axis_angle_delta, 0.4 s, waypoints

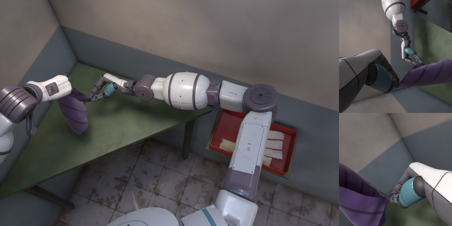R 791 -12 190, -9 90 -43, 100 8 -4, 0, tips 22 47 154, 25 65 155, 7 53 150. L 744 88 409, 66 19 -73, -15 98 12, 0, tips 19 -53 153, 25 -67 155, 5 -60 154. Base. Camera 111 -87 1286, 40 -16 -90, -38 -92 0

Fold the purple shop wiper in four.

right position: 0.0 -3.3 1.7; rotation: -0.54 -0.33 0.77 9.9; gripper: 0.1; thumb: 0.3 2.9 -1.2; index: 0.4 -2.1 -0.9; middle: 0.0 -0.1 -0.1
left position: 0.3 0.9 -1.3; rotation: -0.57 -0.40 -0.72 2.4; gripper: 0.0; thumb: 0.5 -2.6 -1.2; index: 0.3 2.1 -0.9; middle: 0.1 0.9 -0.5
base: 0.0 0.0 0.0
